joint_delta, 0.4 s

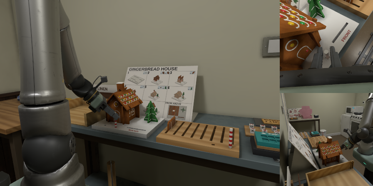R joints -34 1 1 139 121 -54 -54, 391 58 69, 45 -52 -72, -76 -65 0, 17. Torso joints 399. Base. Camera -212 -390 299, 87 47 -18, 47 -88 -4

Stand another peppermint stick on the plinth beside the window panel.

R496487505493514482485500 B500500500
